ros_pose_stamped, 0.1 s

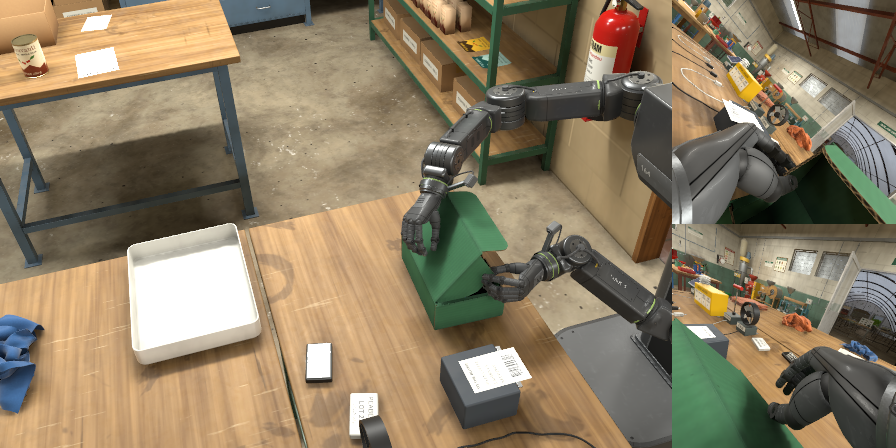R 678 -18 934, 1 46 -89, 90 38 21, 19, tips 13 24 104, 18 56 105, 3 55 106, -10 55 102, -23 58 92. L 591 95 926, 91 -41 0, -41 -91 0, 3, tips 11 -29 104, 18 -44 106, 4 -44 105, -10 -44 102, -23 -52 91. Base. Camera 1092 974 1915, -16 -75 -64, -96 27 -6
right_pose: {position: {x: 0.6782, y: -0.0177, z: 0.9343}, orientation: {x: -0.519, y: -0.821, z: -0.205, w: 0.122}}
right_gripper: {position: 0.0187}
right_thumb: {thumb_x: 0.0128, thumb_y: 0.0244, thumb_z: 0.1042}
right_index: {index_x: 0.0178, index_y: 0.0559, index_z: 0.1054}
right_middle: {middle_x: 0.0033, middle_y: 0.0555, middle_z: 0.1056}
right_ring: {ring_x: -0.0099, ring_y: 0.0555, ring_z: 0.1017}
right_little: {little_x: -0.0229, little_y: 0.0578, little_z: 0.0916}
left_pose: {position: {x: 0.5914, y: 0.0955, z: 0.9258}, orientation: {x: 0.691, y: -0.148, z: 0.692, w: 0.145}}
left_gripper: {position: 0.0028}
left_thumb: {thumb_x: 0.0111, thumb_y: -0.0288, thumb_z: 0.1040}
left_index: {index_x: 0.0177, index_y: -0.0440, index_z: 0.1060}
left_middle: {middle_x: 0.0036, middle_y: -0.0444, middle_z: 0.1053}
left_ring: {ring_x: -0.0103, ring_y: -0.0443, ring_z: 0.1020}
left_little: {little_x: -0.0226, little_y: -0.0518, little_z: 0.0913}
base: {forward: 0.0000, left: 0.0000, turn_left: 0.000}

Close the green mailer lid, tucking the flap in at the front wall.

right_pose: {position: {x: 0.6783, y: -0.0189, z: 0.9345}, orientation: {x: -0.519, y: -0.821, z: -0.205, w: 0.122}}
right_gripper: {position: 0.0214}
right_thumb: {thumb_x: 0.0124, thumb_y: 0.0220, thumb_z: 0.1045}
right_index: {index_x: 0.0177, index_y: 0.0565, index_z: 0.1056}
right_little: {little_x: -0.0229, little_y: 0.0578, little_z: 0.0915}
left_pose: {position: {x: 0.5842, y: 0.0976, z: 0.9265}, orientation: {x: 0.691, y: -0.148, z: 0.692, w: 0.145}}
left_gripper: {position: 0.0048}
left_thumb: {thumb_x: 0.0111, thumb_y: -0.0274, thumb_z: 0.1040}
left_index: {index_x: 0.0177, index_y: -0.0455, index_z: 0.1070}
left_middle: {middle_x: 0.0036, middle_y: -0.0470, middle_z: 0.1052}
left_ring: {ring_x: -0.0103, ring_y: -0.0468, ring_z: 0.1019}
left_little: {little_x: -0.0226, little_y: -0.0544, little_z: 0.0913}
base: {forward: -0.0001, left: 0.0000, turn_left: 0.000}
